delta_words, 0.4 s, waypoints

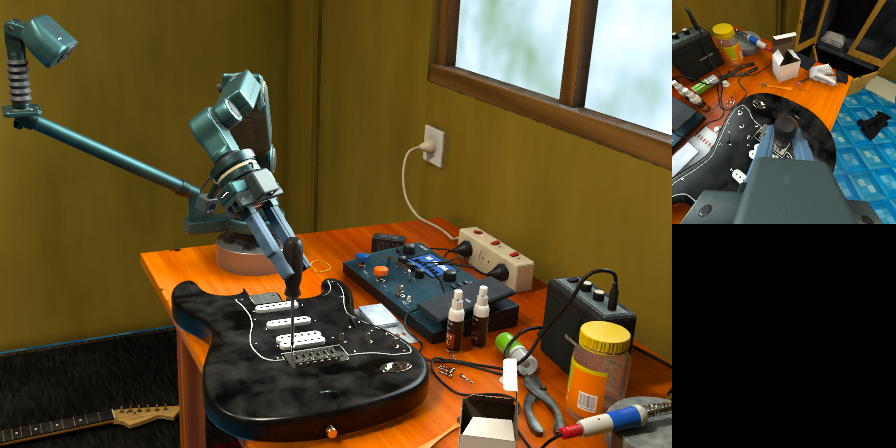R -45 454 1086, 54 72 -44, -64 0 -77, 23. Camera 1359, 1 34 94, 100 -3 0

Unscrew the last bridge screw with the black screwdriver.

R up 4 away 1 cw 26 close 23
